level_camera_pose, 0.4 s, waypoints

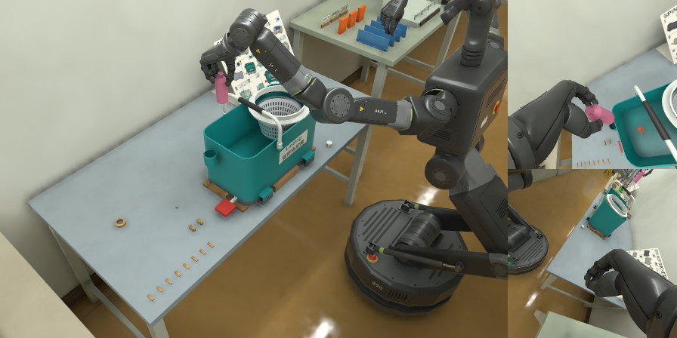R 577 862 1675, 0 100 0, -70 1 -71, 0, tips 16 43 124, 24 52 125, 6 49 125, -10 42 60, -21 40 55. L -96 688 1050, 1 100 1, 85 0 -52, 30, tips 16 -22 124, 24 -67 125, 6 -67 125, -10 -43 56, -22 -41 51. Base. Camera 1848, 0 71 71, 100 0 0
R644716669500600500430501429000t500500500i500500500m500500500r500500500l500500500 L476672512501600501585500448030t500500500i500500500m500500500r500500500l500500500 B500500500

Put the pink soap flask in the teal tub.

R644716669500600500430500429000t500503499i500498499m499500500r500499500 L464688503500600501586501449015t501489498i500505498m500505499 B500499500
